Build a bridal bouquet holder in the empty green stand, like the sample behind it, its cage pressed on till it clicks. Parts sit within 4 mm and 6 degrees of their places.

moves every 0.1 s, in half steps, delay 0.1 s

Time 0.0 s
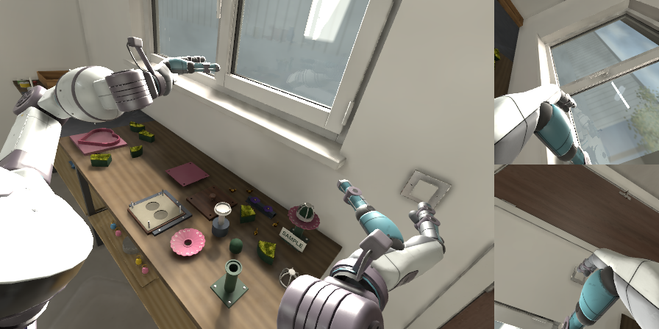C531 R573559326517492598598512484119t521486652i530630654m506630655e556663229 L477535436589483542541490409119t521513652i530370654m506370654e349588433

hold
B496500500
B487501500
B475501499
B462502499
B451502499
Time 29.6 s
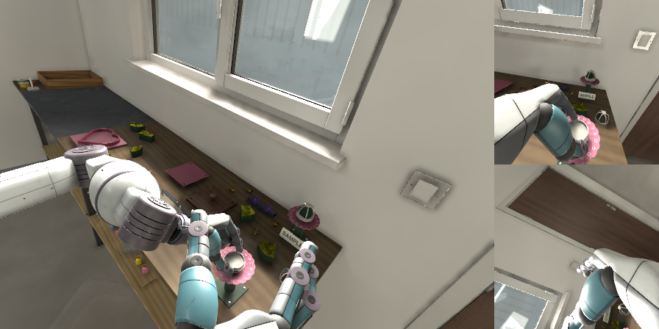C531 R514559297518492598598512483119t521486652i530630654m506630655e496663200 L514631343558579481467501406032t522478654i522408655m508444579e394619406

Lt500503500i499497500
Lt500506500i500493500m500501504
Lt500506500i500493500m500502508
Lm500502509
Lm500500508
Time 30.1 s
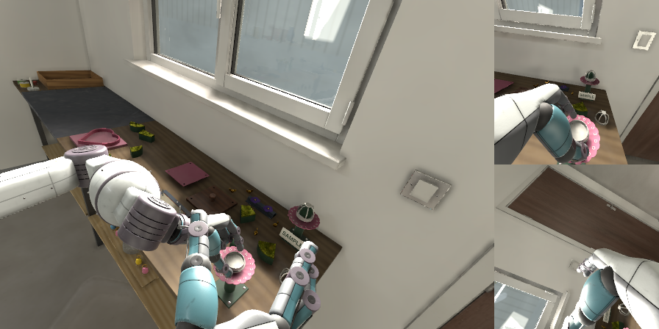C531 R514559297518492598598512483119t521486652i530630654m506630655e496663200 L514631343558579481467501406040t522484654i521401655m508446585e394618406

Lm500500506
hold
Lm500500502
hold
hold
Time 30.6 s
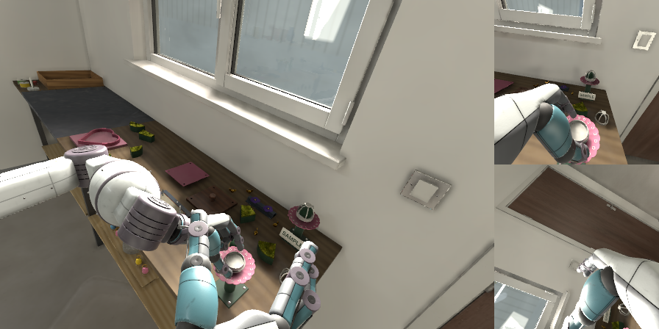C531 R514559297518492598598512483119t521486652i530630654m506630655e496663200 L514631343558579481467501406041t522485654i521400655m508446592e394618406

L487484504t500497500i500503500
L474464510500504502500
L460444519500508502500t500493499i501507499m500500498e460468521
L455440535500510502500t500498500i500501500m500500501e445466525
L468464566501512504500t500497500i500503500m500500501e428484530
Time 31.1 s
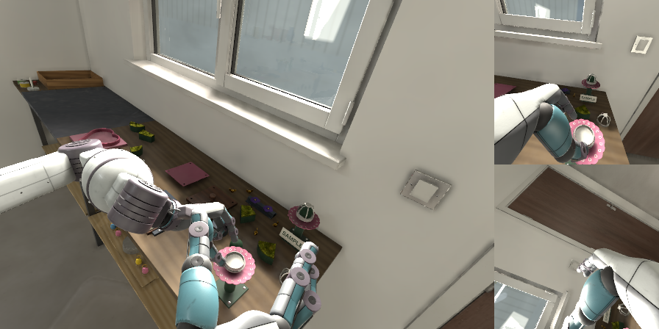C531 R514559297518492598598512483119t521486652i530630654m506630655e496663200 L508623346556580479464501407034t522480653i522405654m508446592e390615408

L486500591501514504500t499501500i499498500e418504530
L496532603499514504500e416516526
L497544601500512502500e417520522
L496556593500512502500t500501500e426522516
L496562582502512502500e437524511
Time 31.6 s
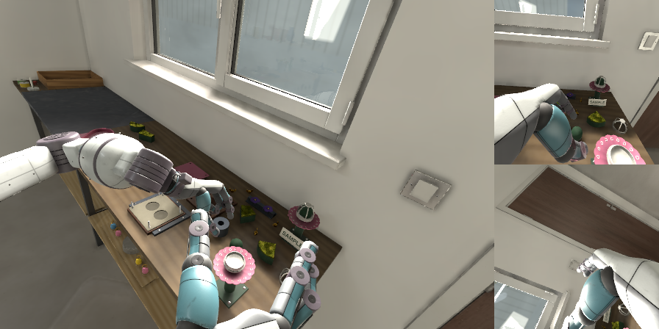C531 R514559297518492598598512483119t521486652i530630654m506630655e496663200 L505627370550582473453500412035t521480653i521403654m508446593e369615415

L496562570502508500500e448522507
L498558557500506500500
L499546542500504500500
L499534530500504500500
L499518516
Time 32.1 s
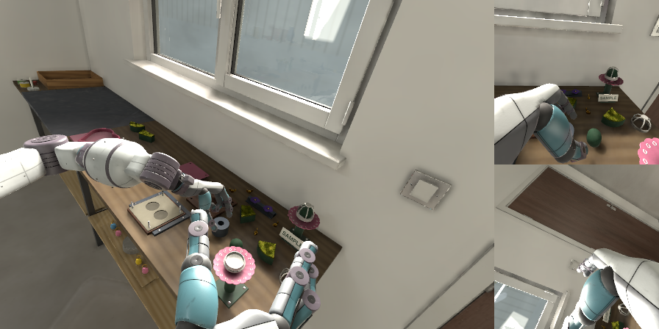C531 R514559297518492598598512483119t521486652i530630654m506630655e496663200 L504641386547583470447500415036t521481653i521403654m508446593e357621417

L499504504500500500500
hold
hold
L522518488
L543534477
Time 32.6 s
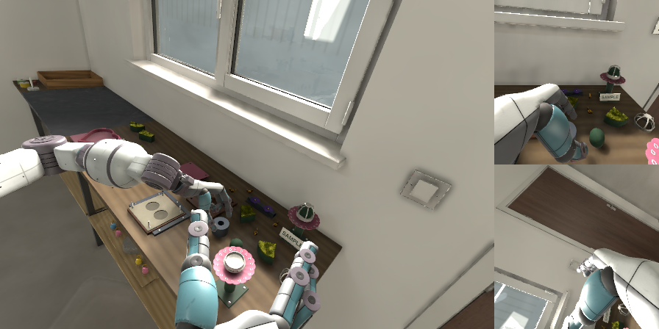C531 R514559297518492598598512483119t521486652i530630654m506630655e496663200 L504643387547583470446500416036t521481653i521403654m508446593e355622417

L550544472
L545544475502502500500e542516491
L536542480e534514492
L527540484e524520492
L521536485e522518492
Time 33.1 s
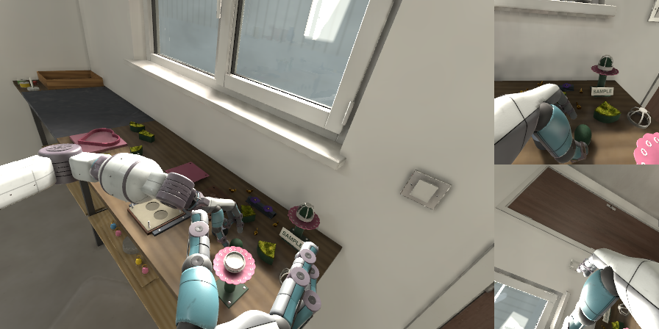C531 R514559297518492598598512483119t521486652i530630654m506630655e496663200 L515654380546583470445500416036t521481653i521403654m508446593e367626414

L516530491
L509516495
hold
hold
hold
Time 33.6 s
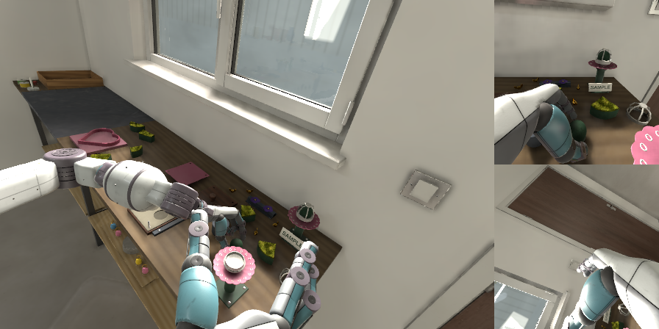C531 R514559297518492598598512483119t521486652i530630654m506630655e496663200 L518659379546583470445500416036t521481653i521403654m508446593e370629413

Lt500498500i500501500
Lt500495500i500505500
hold
Lt500496500i500504500
Lt500496500i500504500
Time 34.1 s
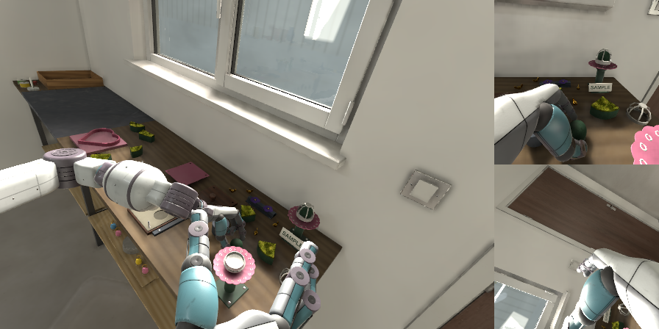C531 R514559297518492598598512483119t521486652i530630654m506630655e496663200 L518659379546583470445500416029t521477653i522407654m508446593e370629413

Lt500496500i500504500
Lt500496500i500504500
Lt500496500i500504500
Lt500496500i500504500
Lt500501500i500504500
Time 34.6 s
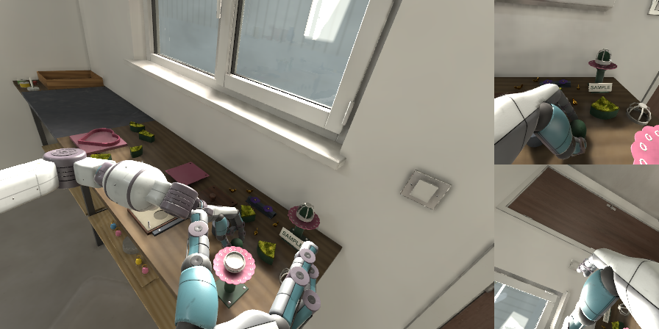C531 R514559297518492598598512483119t521486652i530630654m506630655e496663200 L518659379546583470445500416022t521471653i522412655m508446593e370629413

Lt500498499i500502499m500500499
Lt500497499i500502499m500500497
Lt500494499i500502499m500501496
Li500503500m500500496
Lt501496500m500500497
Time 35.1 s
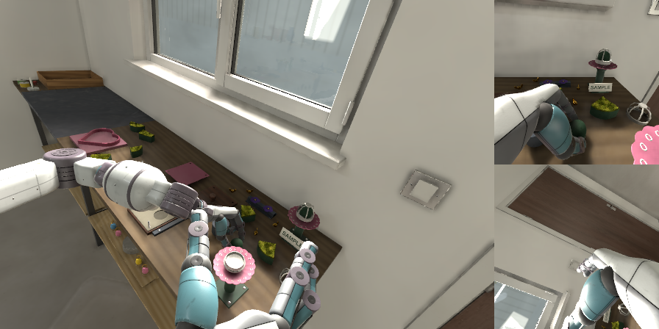C531 R514559297518492598598512483119t521486652i530630654m506630655e496663200 L518659379546583470445500416020t521470653i522413654m509446589e370629413

Lt501497500m500499497
hold
L500498498
L500482498500498500500
L500462500
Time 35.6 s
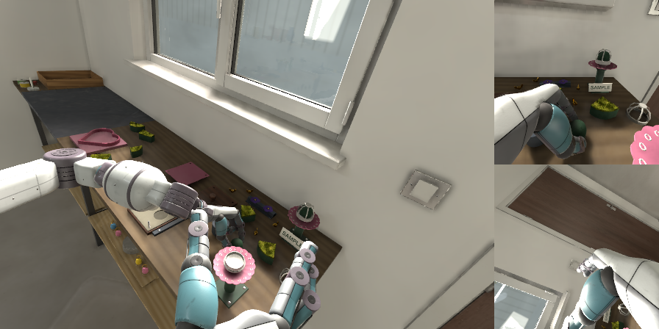C531 R514559297518492598598512483119t521486652i530630654m506630655e496663200 L518659378546583470445500416021t521470653i522413655m509445586e370629413

L498436500500496500500
L495418493500496500500e512464502
L489404482500496500500e510454504
L481398470500494500500e512454502
L473400459500494502500e514458500
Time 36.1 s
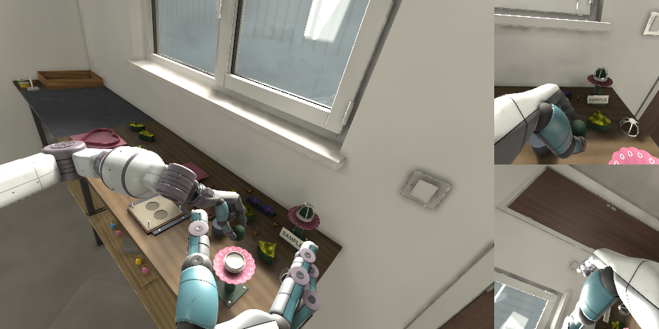C531 R514559297518492598598512483119t521486652i530630654m506630655e496663200 L516639376548583471449500414021t521470653i522413655m509445586e372622414

L468406450500494502500e521460498
L462418437500494500500e521462496
L458434428500492500500e523466494
L454462427500492502500e521476494
L457492432500492502500e521490494
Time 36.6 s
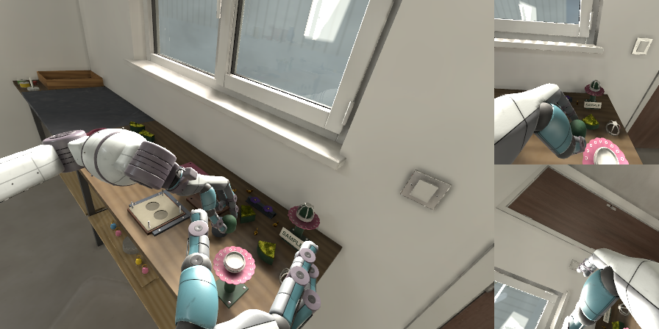C531 R514559297518492598598512483119t521486652i530630654m506630655e496663200 L507617360550583475455500411020t521470653i522413655m509445586e377612413

L467510445e515498495
L478520462500498502500e511504496
L487514480500498502500e507500497
L495508493
hold
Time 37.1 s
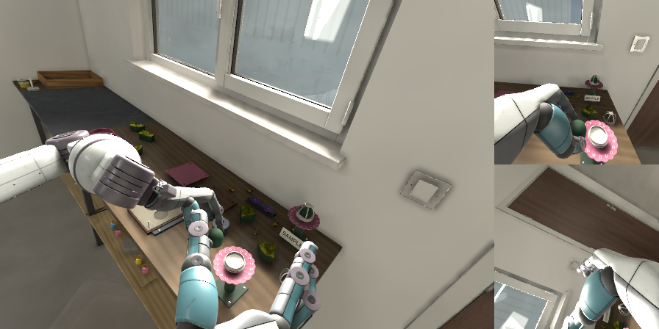C531 R514559297518492598598512483119t521486652i530630654m506630655e496663200 L500619350551583477459500409020t521470653i522413655m509445586e380611412

hold
L526504488
L551506476
L564510469
L560512472
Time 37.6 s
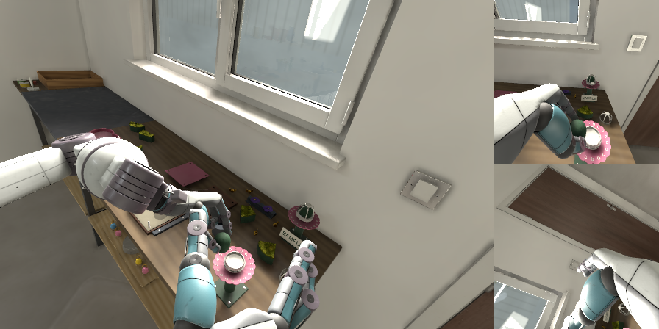C531 R514559297518492598598512483119t521486652i530630654m506630655e496663200 L507620347550583477458500409020t521470653i522413655m509445586e386611410

L542520481e538504482
L522528490
L507526497
L502522500
L500516500
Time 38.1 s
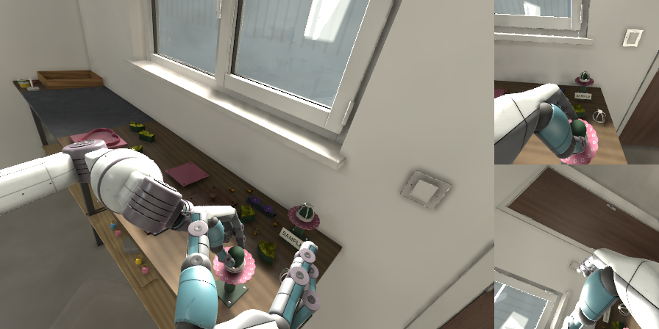C531 R514559297518492598598512483119t521486652i530630654m506630655e496663200 L515626343550583477458500409020t521470653i522413655m509445586e394614406

L500516500
hold
hold
hold
L500502500t500498500
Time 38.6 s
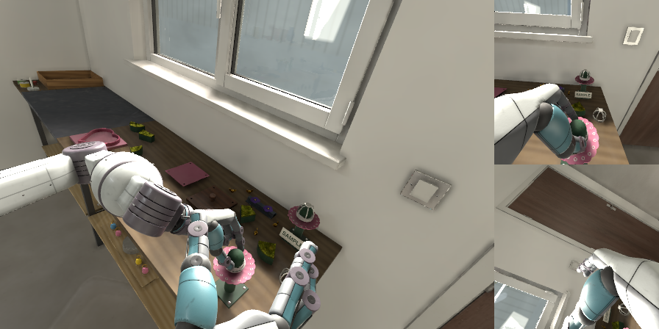C531 R514559297518492598598512483119t521486652i530630654m506630655e496663200 L515628343551583477458500409020t522470653i522413655m509445586e394616406

Lt500499500i500501500
Lt500501500i500499500
hold
Lt500501500i500499500
Lt500501500i500499500
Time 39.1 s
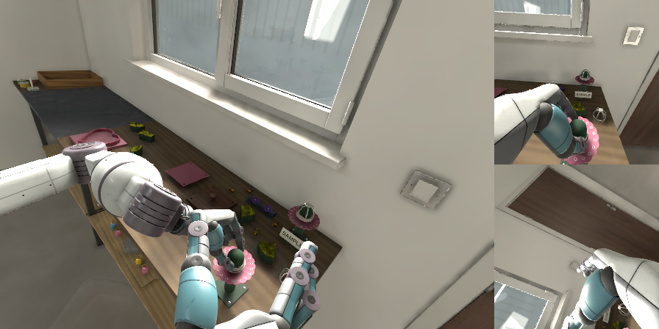C531 R514559297518492598598512483119t521486652i530630654m506630655e496663200 L515628343551583477458500409022t522472653i522412655m509445586e394616406

Lt500503500i499497500
Lt500507500i499494500m500500502
Lt500507500m500500504
Lm500500505
Lm500500504
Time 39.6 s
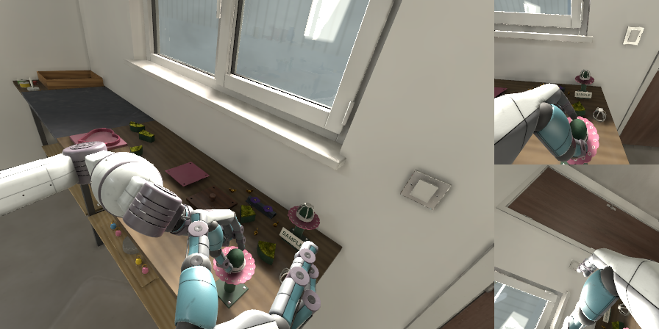C531 R514559297518492598598512483119t521486652i530630654m506630655e496663200 L515628343551583477458500409032t521478653i521406655m509446589e394616406

Li500499500
Lm500500502
hold
hold
L489484504500504500500t500503500i500497500
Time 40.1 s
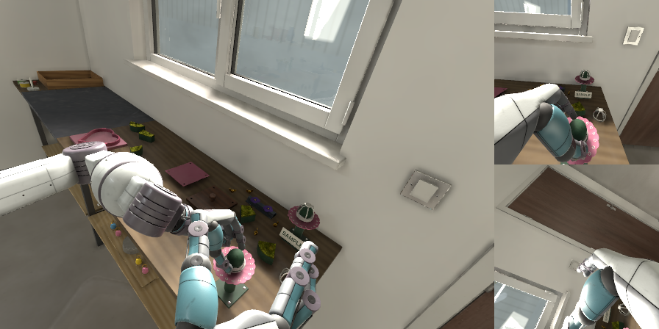C531 R514559297518492598598512483119t521486652i530630654m506630655e496663200 L515628343551583477458500409034t521479653i521405655m509446593e394616406

L480464511500510500500t500506500i500494500
L471440517500514500500t500507500i500493500e460468519
L470426521500518500500
L488420522498526500500
L513430520498532500500
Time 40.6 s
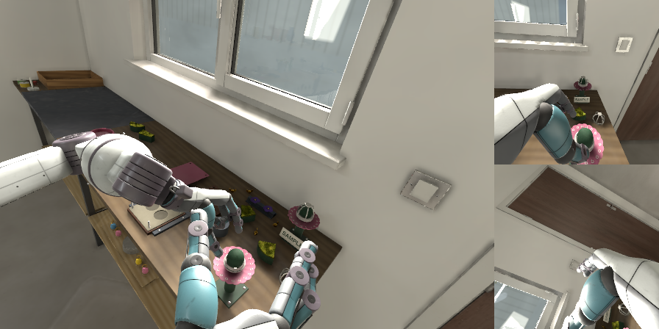C531 R514559297518492598598512483119t521486652i530630654m506630655e496663200 L509615346547583471448500415044t521486653i521398655m509446593e387610409

L533446520498536500500
L545464522498536500500e498492502
L552484527498536498500
L558502530498536498500
L566528532498534498500
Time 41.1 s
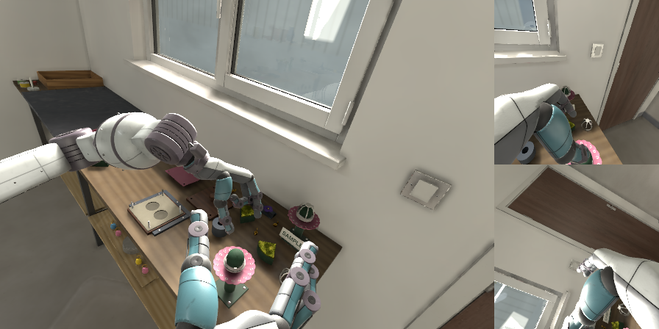C531 R514559297518492598598512483119t521486652i530630654m506630655e496663200 L518604352535583456423499437045t521487653i521397655m509446593e385608410

L573548535498534498500
L575564535498532498500
L573574535498528498500e542534479
L569582532498526498500
L566582532500524498500
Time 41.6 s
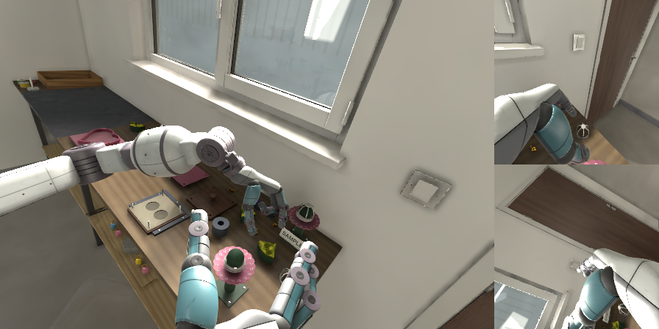C531 R514559297518492598598512483119t521486652i530630654m506630655e496663200 L537618361521582447407499462045t521487653i521397655m509446593e395616406

L564586529500520500500
L560584527500518500500
L553576523500516498500
L543564520500512498500
L532548514500508498500
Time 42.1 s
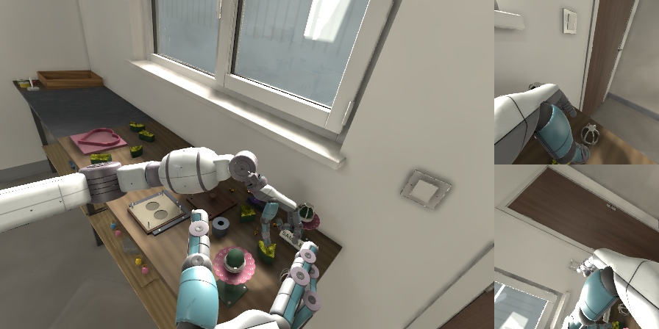C531 R514559297518492598598512483119t521486652i530630654m506630655e496663200 L552639368511582443402500481045t521487653i521397655m509446593e408626396

L521534508500506500500e522506481
L511518506e510498492
L504506503
hold
L500502502
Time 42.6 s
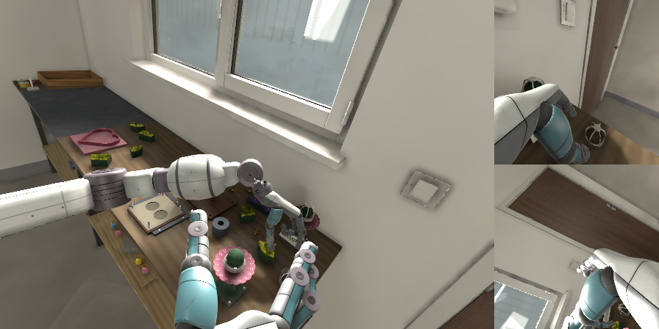C531 R514559297518492598598512483119t521486652i530630654m506630655e496663200 L556645370509582443401500484045t521487653i521397655m509446593e414628392

hold
L503502496
L508504475502498500500
L516508452
L521514439504498501500
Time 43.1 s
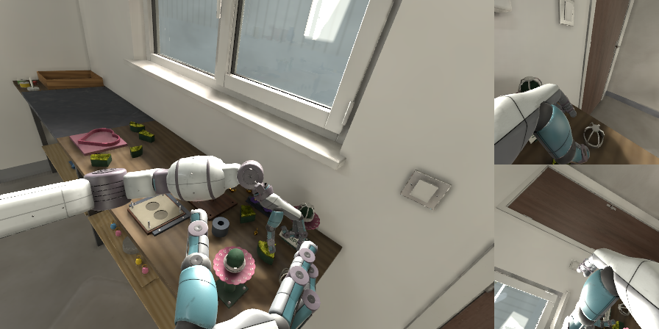C531 R514559297518492598598512483119t521486652i530630654m506630655e496663200 L557646366509582444401500483045t521487653i521397655m509446593e414628392

L521522441506498501500
L514532456504498501500
L508540475e501514496
L504548490
L501548494
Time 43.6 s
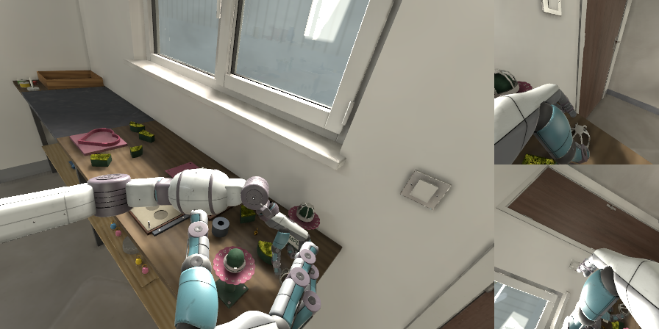C531 R514559297518492598598512483119t521486652i530630654m506630655e496663200 L561654355510584447402500482045t521487653i521397655m509446593e417631388

L501542496
L501532496
L500516498
L500506500
hold
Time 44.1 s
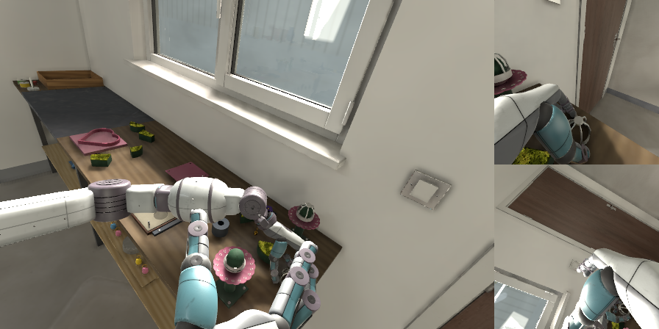C531 R514559297518492598598512483119t521486652i530630654m506630655e496663200 L561661354510584446402500482045t522487653i521397655m509446593e417635388

hold
Lt499495500i500503500
Lt499493500i500505500
hold
Li500505500
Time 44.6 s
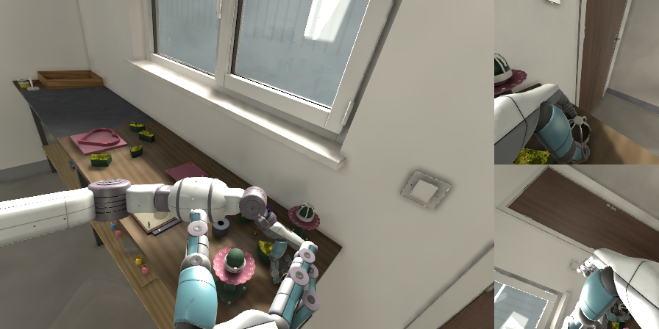C531 R514559297518492598598512483119t521486652i530630654m506630655e496663200 L561661354510584446402500482040t522483654i522400655m509446593e417635388

Lt499496500i500505500
Li500505500
Lt499496500i500505500
Lt499498499i500502499
Lt499496499i500504499m500500496
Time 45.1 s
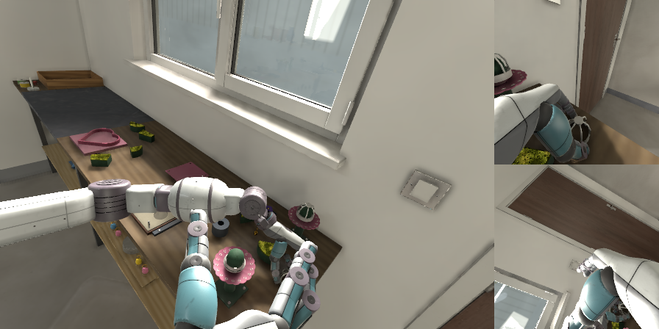C531 R514559297518492598598512483119t521486652i530630654m506630655e496663200 L561661354510584446402500482037t523482654i522404655m509446593e417635388

hold
Lt499495500i500504500m500500496
Lm500500496
hold
Lm500500496
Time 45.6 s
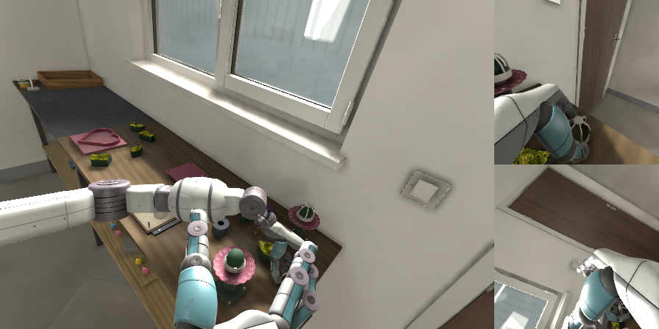C531 R514559297518492598598512483119t521486652i530630654m506630655e496663200 L561661354510584446402500482036t523482653i522404655m509445587e417636388

hold
L500496500500498500500
L500480500500494500500
L498456500500490500500
L492430499500484500500e489460518
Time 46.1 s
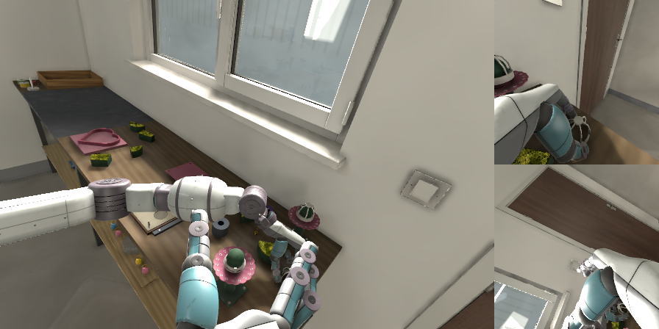C531 R514559297518492598598512483119t521486652i530630654m506630655e496663200 L561659354511584446402500479036t522481653i521404655m509446584e416635388

L484414497500480500500e477452526
L472404495500478500500e470450531
L461406493502476500500
L451404489502476500500
L445408488500476500500
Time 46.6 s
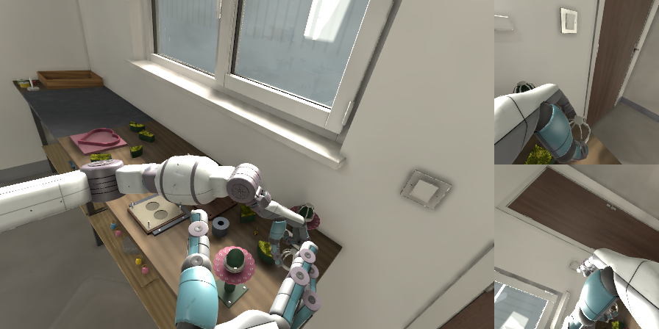C531 R514559297518492598598512483119t521486652i530630654m506630655e496663200 L555635353522584450408501460036t522481653i521404655m509446584e410623395

L441410488500476500500e463454528
L437412487500474502500e465452524
L433416486500472502500e468454521
L429424488500470502500t500495500i500505500e468454519
L425432487500468502500e475456514
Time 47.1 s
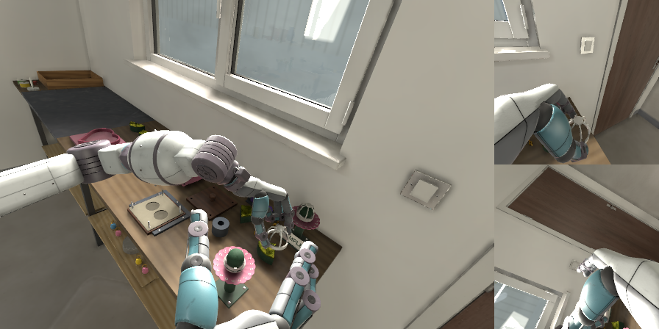C531 R514559297518492598598512483119t521486652i530630654m506630655e496663200 L538612350535583457422501438036t522481653i521404655m509446584e401611402

L423448489500466502500e473462514
L425464489500466502500e478468510
L427482489500466502500e483474507
L427500489501466504500e487484506
L428518492501464504500e487488506
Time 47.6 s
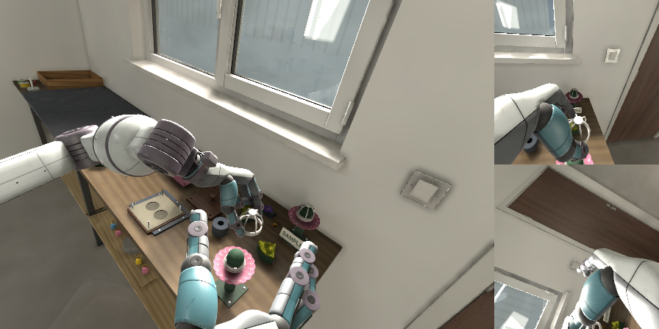C531 R514559297518492598598512483119t521486652i530630654m506630655e496663200 L518601348547583470445501416035t522481654i521404655m509446584e393602406

L432536494499466504500
L438548495499468504500
L446556497501472504500
L458554497501476504500
L470546497499482504500e500510502
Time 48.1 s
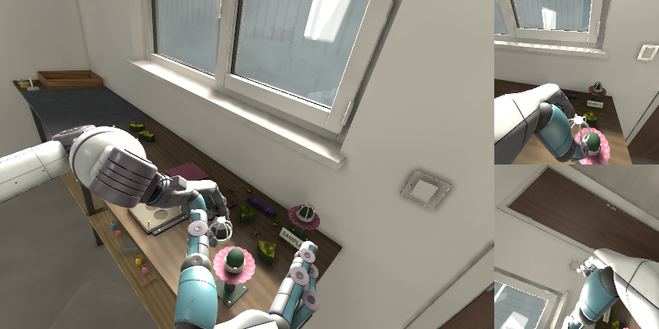C531 R514559297518492598598512483119t521486652i530630654m506630655e496663200 L501611347554583485472500404035t522481654i521405655m509446584e390603408

L482530499499490504500
L492514501
L498504500
hold
hold
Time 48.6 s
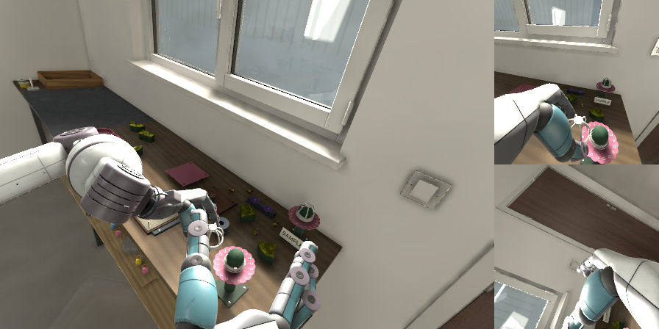C531 R514559297518492598598512483119t521486652i530630654m506630655e496663200 L498616347553584488478500402035t522481654i521405655m509446584e390605408

hold
L527502495500498500500
L555504487
L570508484502498500500
L568510483e549498474
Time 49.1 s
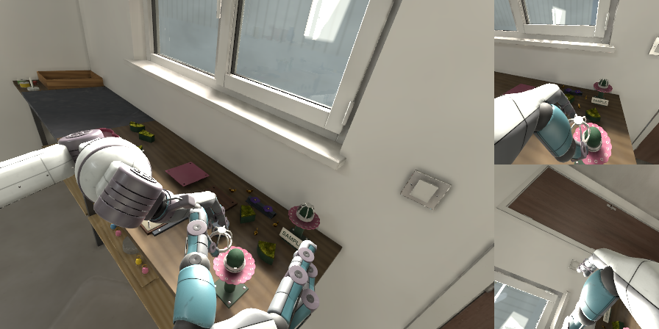C531 R514559297518492598598512483119t521486652i530630654m506630655e496663200 L505617345553584488479500402035t522481654i521405655m509446584e395605406

L549522488500498498500
L525532494t501495499
L508538499
L502534500
L500520500
